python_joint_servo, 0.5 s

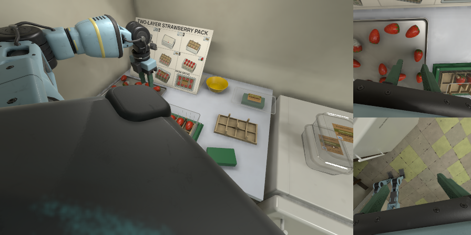R joints 9 108 14 132 105 -80 44, 330 -373 200, 0 0 -100, 0 -100 0, 110. L joints 112 94 -99 97 -91 83 16, 358 600 102, 1 0 -100, 23 -97 0, 42. Torso joints 463. Base. Head 53 50. Camera 124 62 526, 39 52 -76, 80 -60 0
right.servo_j([0.148, 1.894, 0.239, 2.302, 1.834, -1.388, 0.776])
right.gripper.move(0.110)
left.servo_j([1.947, 1.642, -1.727, 1.691, -1.586, 1.444, 0.279])
left.gripper.move(0.042)
torso.move(0.463)
base.move(0.000, 0.000, 0.000)
head.move(0.928, 0.866)

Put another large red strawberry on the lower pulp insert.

right.servo_j([0.149, 1.893, 0.238, 2.301, 1.834, -1.389, 0.775])
left.servo_j([1.836, 1.530, -1.744, 1.202, -1.488, 1.336, -0.261])
